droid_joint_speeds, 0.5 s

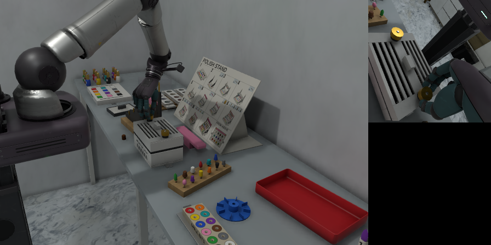R joints -12 60 31 81 156 -85 16, 427 205 124, 0 0 -100, -84 -54 1, 21, tips 15 27 125, 24 63 126, 6 63 126, -10 40 66, -22 39 59. Torso joints 749. Base. Camera -23 -860 599, 45 80 -40, 87 -49 1

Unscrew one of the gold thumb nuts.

[-0.08, -0.17, 0.22, 0.60, -1.16, 0.24, -0.97, 0.95, -0.002, 0.015, -0.005, -0.001, -0.007, -0.003, 0.000, -0.010, -0.004, 0.000, -0.001, -0.007, 0.000, 0.001, -0.007, 0.001, 0.000, 0.000, 0.000]
